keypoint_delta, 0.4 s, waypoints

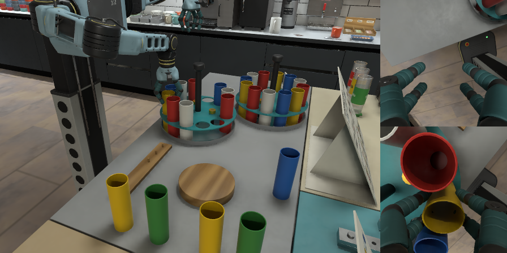R -84 462 1032, 0 100 0, -99 0 -17, 33, tips 19 -24 130, 19 25 131, -19 24 131, -19 -24 131. L 6 262 1413, 0 100 0, -69 0 -72, 55, tips 19 36 131, 19 -35 131, -19 -35 131, -19 35 131. Base. Camera 593, 0 50 87, 100 0 0

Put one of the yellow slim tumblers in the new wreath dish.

R500501500522500505479501497t499488501i500511500m500513500r500488500 L500500500504500503498500497t500500500i500500500m500500500r500500501 B500500500
